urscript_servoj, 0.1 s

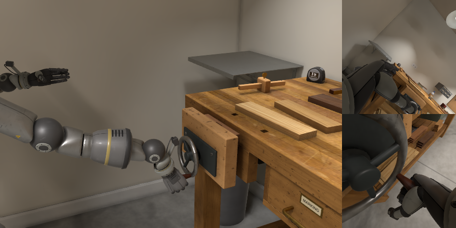R joints 69 -7 33 37 166 51 -113, 820 -179 690, 35 66 -66, 36 -75 -56, 1, tips 12 10 104, 24 15 58, 6 32 53, -9 32 49, -18 31 46. L joints -11 36 19 137 90 -12 39, 504 227 1004, 47 -88 4, -87 -47 -13, 81, tips 13 10 103, 18 -89 104, 3 -89 105, -11 -90 102, -24 -88 86. Torso joints 177. Camera 365 -1137 1335, 38 86 -35, 91 -41 -1
servoj([1.2061, -0.1296, 0.5760, 0.6514, 2.8894, 0.8849, -1.9773]) # right
rq_move(250) # right
set_thumb([0.012, 0.010, 0.104]) # right
set_index([0.024, 0.015, 0.058]) # right
set_middle([0.006, 0.032, 0.053]) # right
set_ring([-0.009, 0.032, 0.049]) # right
set_little([-0.018, 0.031, 0.046]) # right
servoj([-0.1879, 0.6357, 0.3296, 2.3987, 1.5783, -0.2168, 0.6768]) # left
rq_move(0) # left
set_thumb([0.013, 0.010, 0.103]) # left
set_index([0.018, -0.089, 0.104]) # left
set_middle([0.003, -0.089, 0.105]) # left
set_ring([-0.011, -0.090, 0.102]) # left
set_little([-0.024, -0.088, 0.086]) # left
set_torso([0.177])

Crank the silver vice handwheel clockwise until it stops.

servoj([1.2082, -0.1461, 0.5610, 0.6137, 2.8501, 0.8587, -1.9259]) # right
rq_move(252) # right
set_thumb([0.013, 0.011, 0.105]) # right
set_index([0.024, 0.015, 0.057]) # right
set_middle([0.006, 0.033, 0.051]) # right
servoj([-0.1837, 0.6362, 0.3325, 2.3952, 1.5887, -0.2192, 0.6706]) # left
